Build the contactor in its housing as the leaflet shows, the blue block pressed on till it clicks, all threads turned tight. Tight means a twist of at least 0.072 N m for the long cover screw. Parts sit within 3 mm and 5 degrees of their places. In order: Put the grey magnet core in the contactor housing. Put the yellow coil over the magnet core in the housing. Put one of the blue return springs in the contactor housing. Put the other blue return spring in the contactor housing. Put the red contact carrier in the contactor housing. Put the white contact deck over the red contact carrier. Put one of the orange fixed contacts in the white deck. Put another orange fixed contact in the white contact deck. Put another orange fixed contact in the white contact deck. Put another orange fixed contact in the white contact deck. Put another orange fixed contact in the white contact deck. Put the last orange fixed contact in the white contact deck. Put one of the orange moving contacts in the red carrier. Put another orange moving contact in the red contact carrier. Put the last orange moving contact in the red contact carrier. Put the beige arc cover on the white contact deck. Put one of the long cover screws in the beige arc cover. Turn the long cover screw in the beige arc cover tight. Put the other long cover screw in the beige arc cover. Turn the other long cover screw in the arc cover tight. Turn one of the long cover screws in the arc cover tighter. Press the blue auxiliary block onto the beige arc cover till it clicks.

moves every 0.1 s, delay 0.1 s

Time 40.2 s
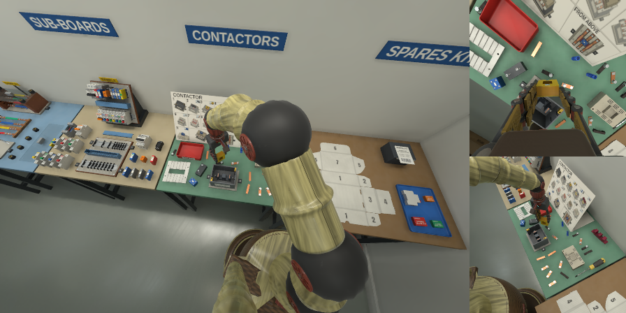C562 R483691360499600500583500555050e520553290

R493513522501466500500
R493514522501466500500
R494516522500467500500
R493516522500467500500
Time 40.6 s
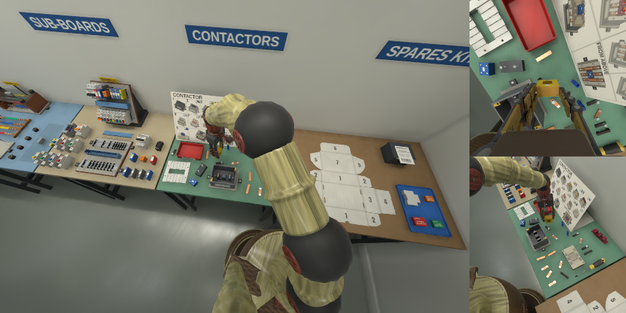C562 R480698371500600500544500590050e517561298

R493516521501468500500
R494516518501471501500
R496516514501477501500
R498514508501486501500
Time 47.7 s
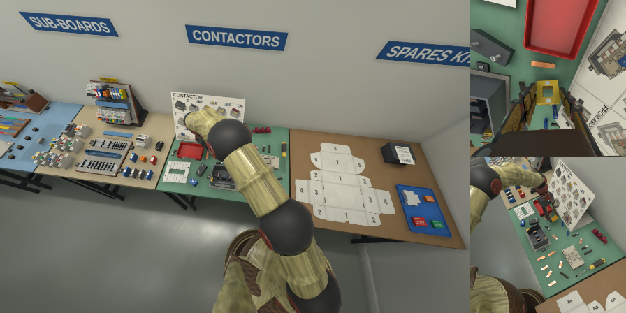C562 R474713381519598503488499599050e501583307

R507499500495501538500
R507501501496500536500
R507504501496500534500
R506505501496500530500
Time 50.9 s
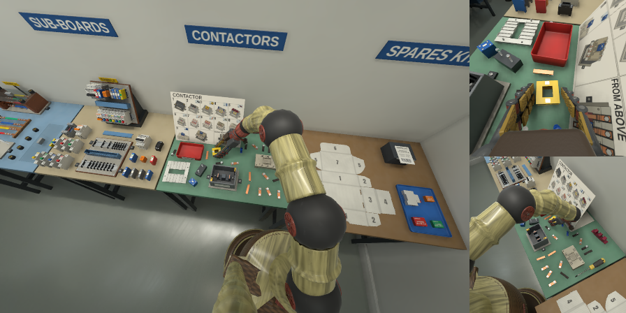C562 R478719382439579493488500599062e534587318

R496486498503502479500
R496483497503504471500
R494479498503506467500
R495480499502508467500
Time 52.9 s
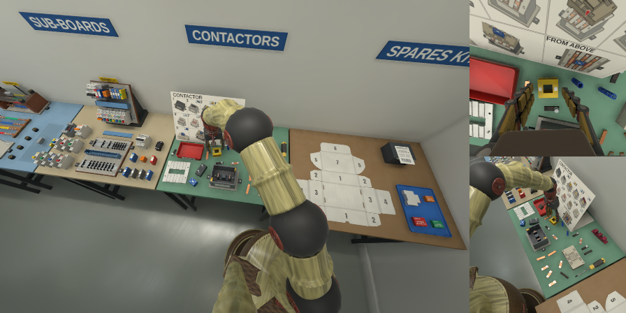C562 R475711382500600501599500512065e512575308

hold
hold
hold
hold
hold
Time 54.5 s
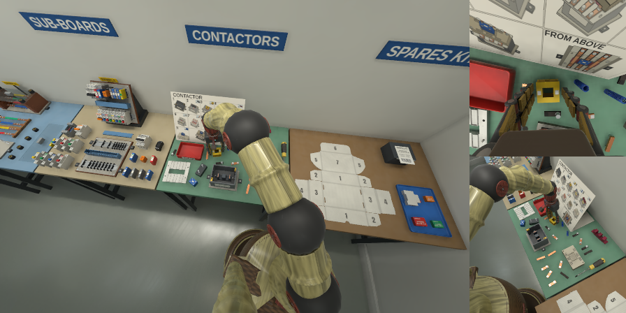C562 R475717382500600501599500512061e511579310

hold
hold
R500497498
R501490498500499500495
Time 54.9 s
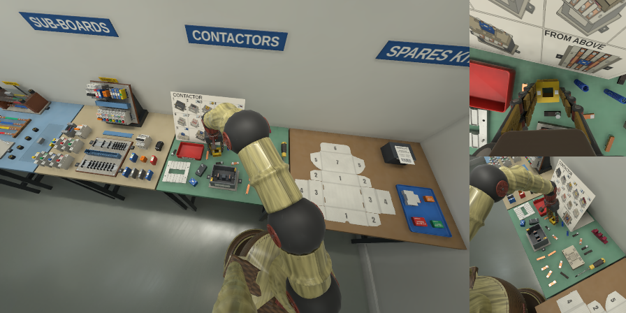C562 R475717382500600501599500512052e511579310

R501482496500497500500
R504470488500490501500
R507463476500481500500
R510459465500472500500
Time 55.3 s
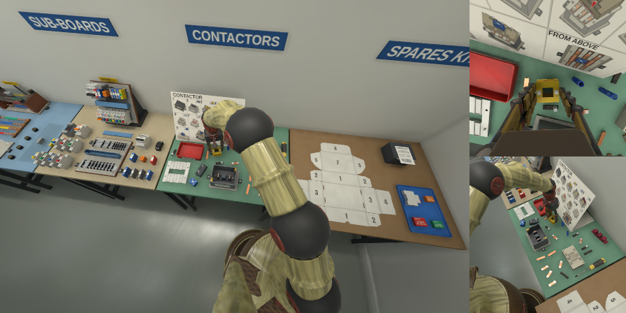C562 R476712380500600501598500518052e512574307

R511461459500467499500
R513468456499463499500
R514476455499461499500
R514485455499461500500
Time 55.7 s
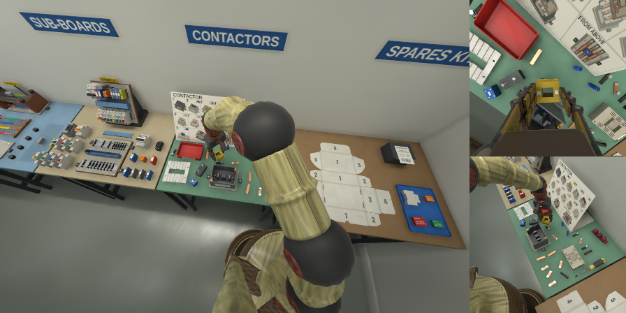C562 R481697364500600502578499563052e517558295

R513492454499461500500
R512498456499463499500
R512503459499467499500
R509510470500475500500
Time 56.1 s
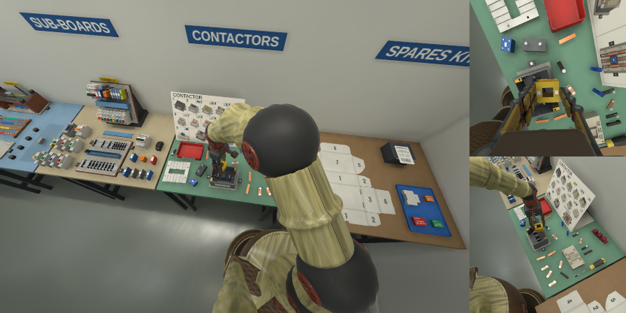C562 R485695346500600501536499593052e520549284

R507516479500483500500
R503517489499491500500
R501513495
R500505499
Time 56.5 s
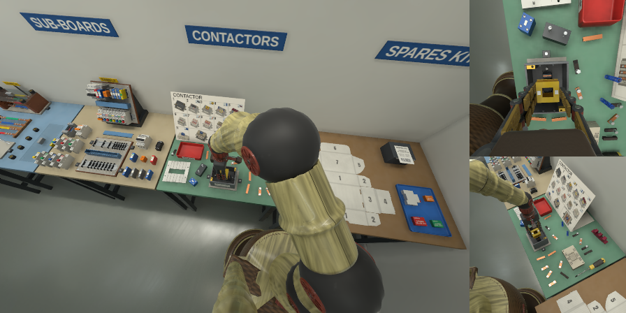C562 R488701339500600501515499599052e520549283

R501499499501500500500
hold
hold
hold
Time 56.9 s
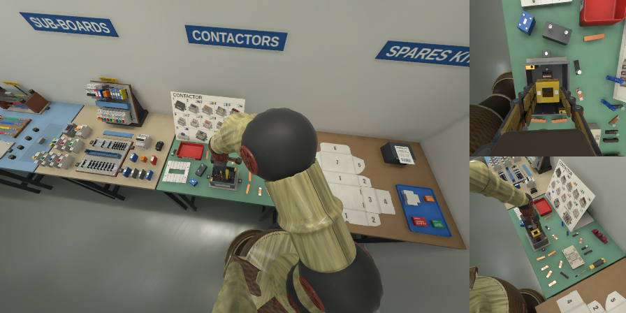C562 R488702339500600501515499599052e520550283

hold
hold
hold
hold
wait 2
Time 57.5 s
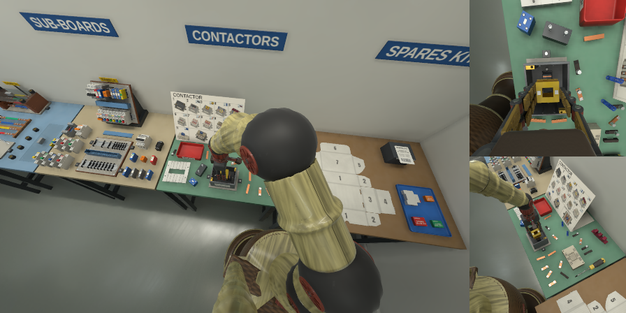C562 R488702339500600501515499599052e520550283

R501499499
R501501499
R501502499
R501501499
R501501498
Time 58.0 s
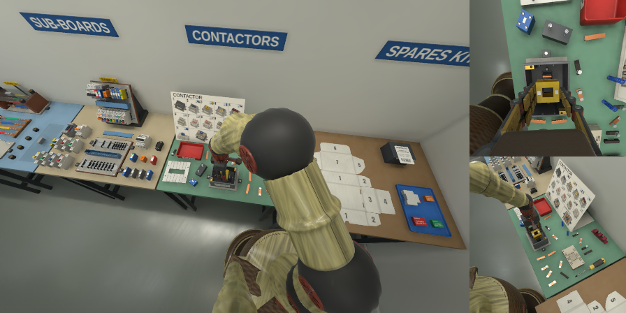C562 R488704339500600501515499599052e520550284

R500502498
hold
R500499499
hold
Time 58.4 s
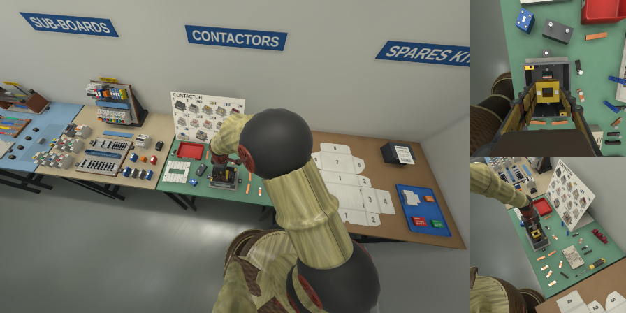C562 R488705339500600501515499599052e519551285

hold
R501503499
R501508499
R501512499
R500511499
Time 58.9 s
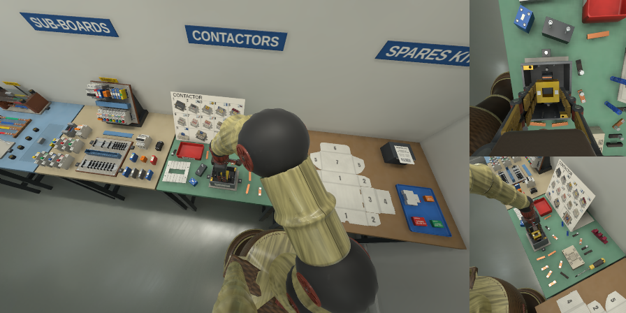C562 R488708339500600501515499599052e519552286

R500508498
R500504498
hold
hold
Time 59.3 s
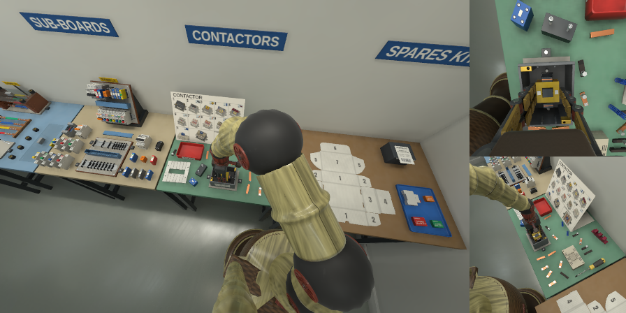C562 R488711339500600501515499599052e517555288

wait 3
R501499499500500500510
R501499499500500500504
hold
hold
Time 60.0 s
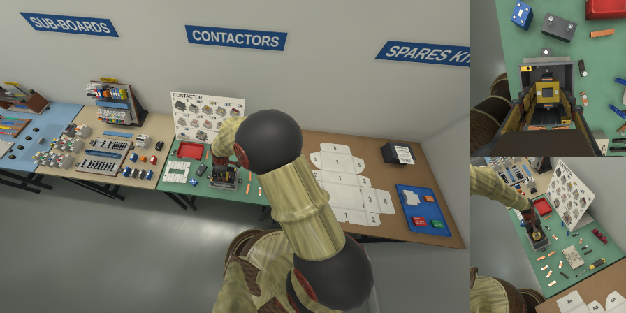C562 R488711339500600501515499599053e517555288

R500499499
hold
hold
hold
R500491499
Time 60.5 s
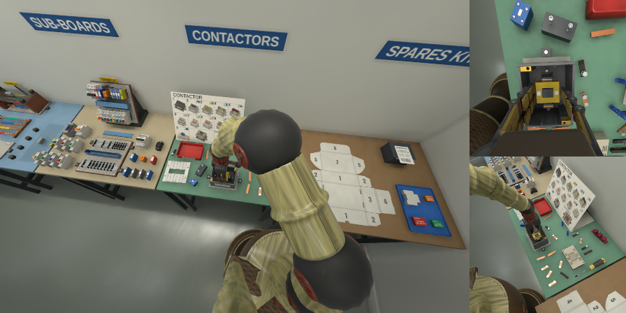C562 R488711339500600501515499599056e517555288

R501483500
R501474504
R502472510500500500472
R503477525500501500500
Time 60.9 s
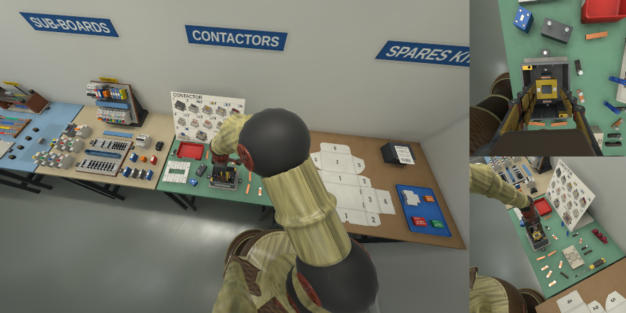C562 R488705340499600501515499599056e519552286

R506487539
R507496549500502500500
R507499552
R507499552501501500500
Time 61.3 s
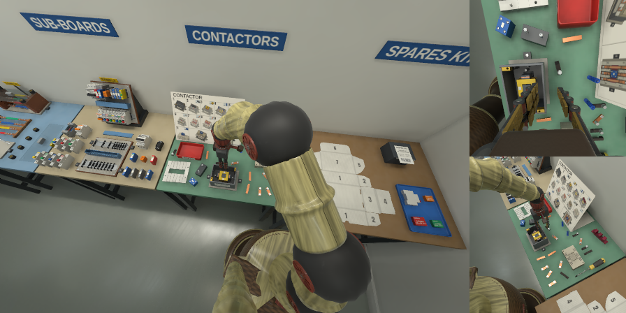C562 R490701357499600500517500599040e521553290

R508499551501501500500
R508499550501502500500
R507500548
R506503540
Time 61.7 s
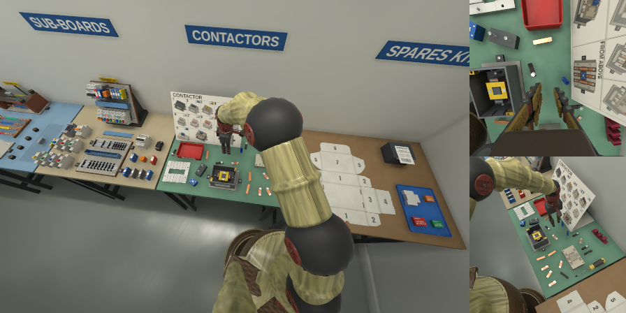C562 R493701377499600500519500598028e522562301

R504506529
R502508514
R501507504
R501504499501501500500
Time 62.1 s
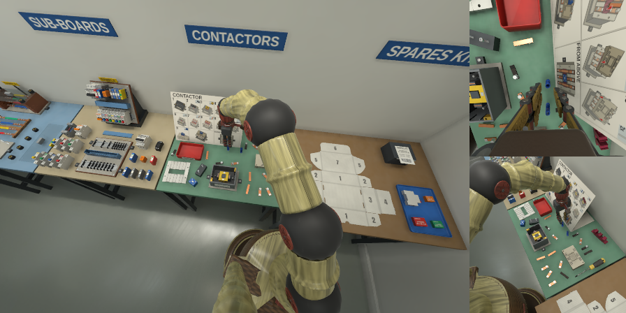C562 R494704387500600500519500598028e523569308

hold
R500498499
hold
hold
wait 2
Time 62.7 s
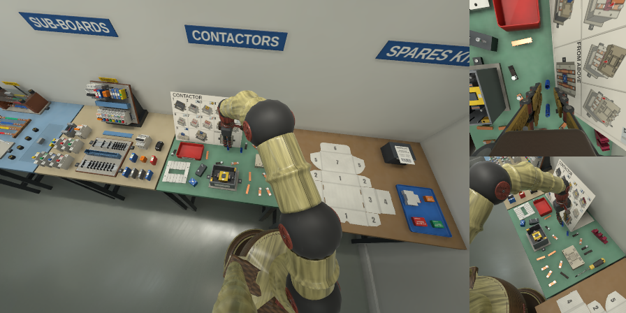C562 R494705388500600501520499598028e523570309

hold
R501502498
R501507498
R501512498
R500513499
R500511499
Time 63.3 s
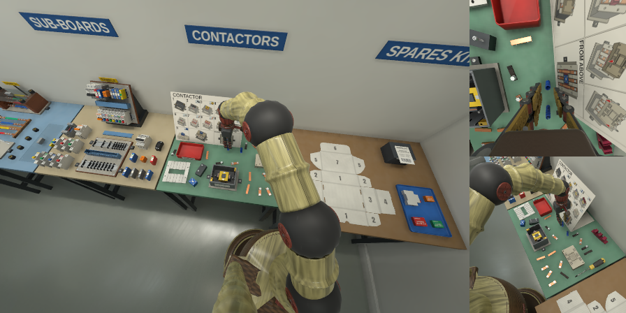C562 R494708388500600500520500598028e522572310

R500507499
R501502499
R501499498
hold
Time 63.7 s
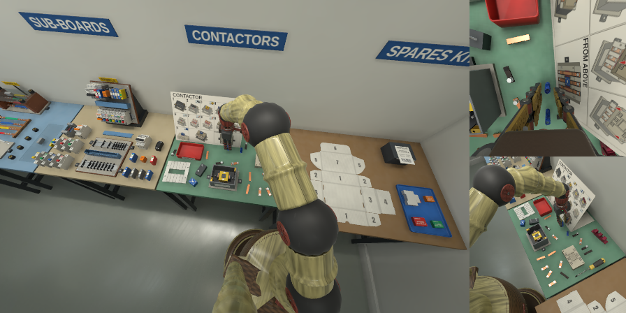C562 R494712388500600500520500598028e522574311

R500498498500500500482
hold
hold
hold
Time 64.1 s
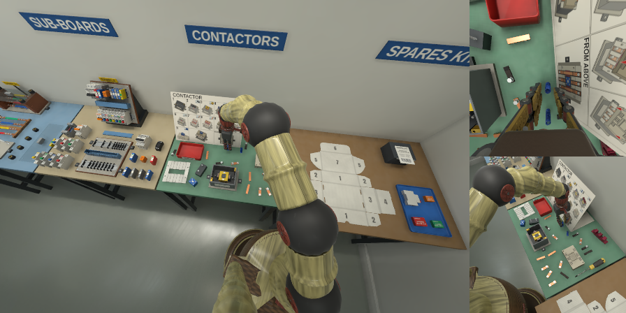C562 R494712388500600500520500598028e522574311

hold
hold
hold
hold
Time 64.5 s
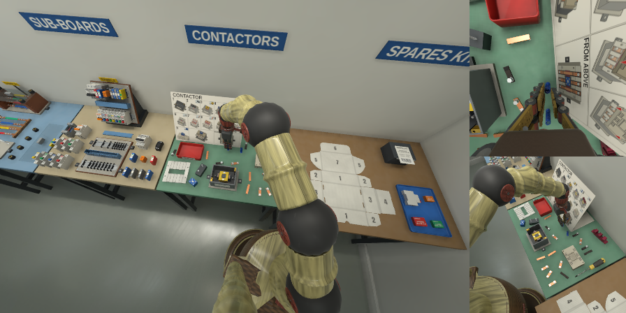C562 R494712388500600500520500598014e522574311

R501497499
R500491498501499500496
R499483494501498500505
R493475480500495500500
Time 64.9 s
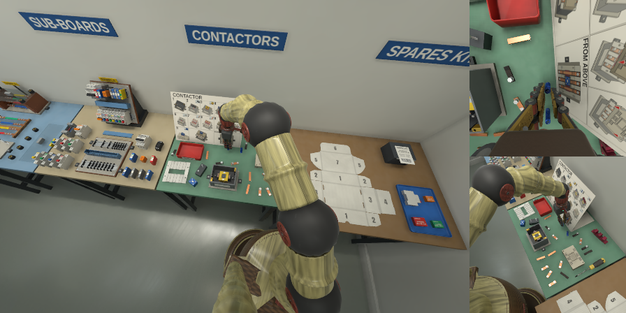C562 R494710387500600501519499598014e522574311

R489472465500491500500
R484471455500488500500
R483471451499487500500
R483473451499486499500
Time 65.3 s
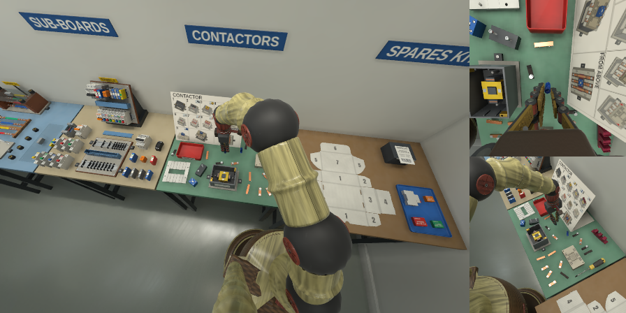C562 R489700374499600502506498600014e521563301

R484475451499486500500
R483479450499486500500
R482484449499486500500
R484495453499487500500
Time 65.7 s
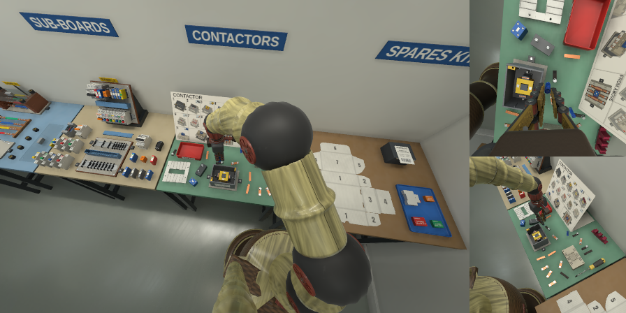C562 R482691355500600502487498599014e520551288

R487505462499489500500
R492516475499493500500
R496522486499496500500
R499520494
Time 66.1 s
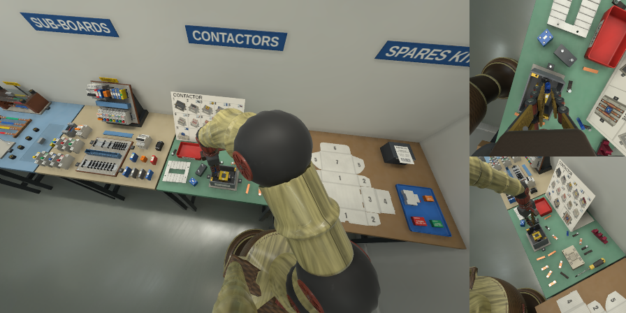C562 R478695342500600501474499597014e517548282

R500513498
R500505498
hold
R500498498
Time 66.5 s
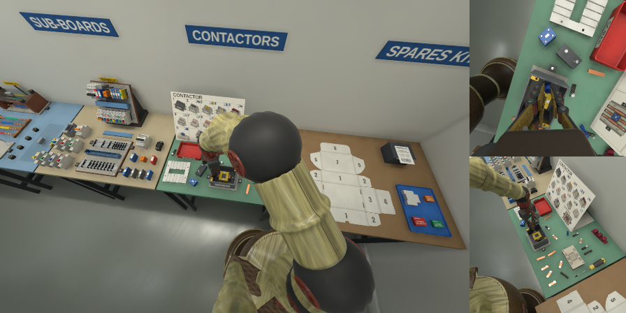C562 R477700341500600500473499596014e515551283

hold
hold
hold
hold
hold
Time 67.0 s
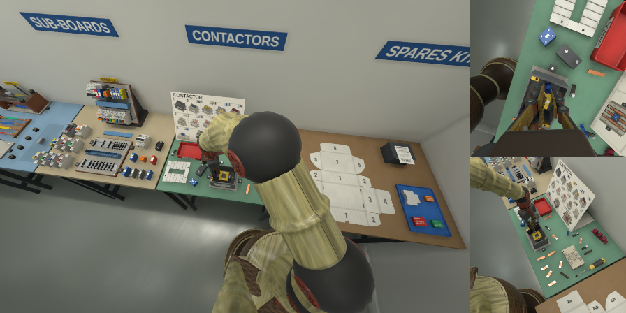C562 R477700341500600501473499596014e515552283

hold
R501499499
R501500499
R501502499
R500502499
R500503498
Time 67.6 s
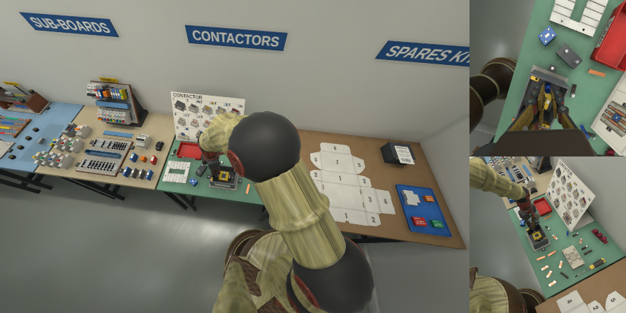C562 R477701341500600501473499596014e515552284

R500502498
R501501498
hold
hold
R500504499
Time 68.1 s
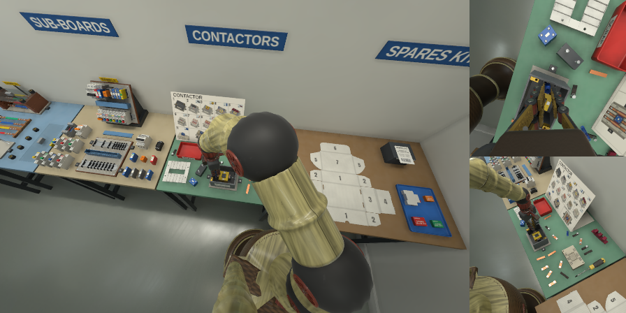C562 R477703341500600501473499596014e515553284

R500509499
R501513499
R501515499
R501517499
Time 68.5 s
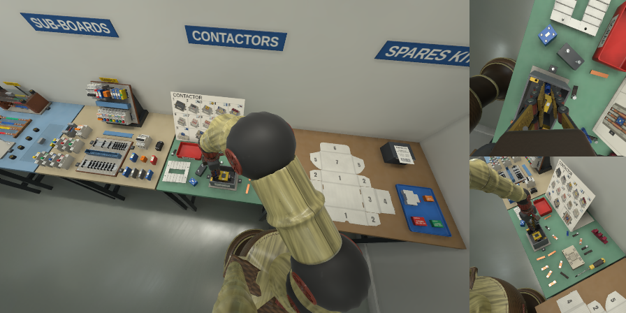C561 R477704342499600500473500596014e513554286

R500518499
hold
hold
hold
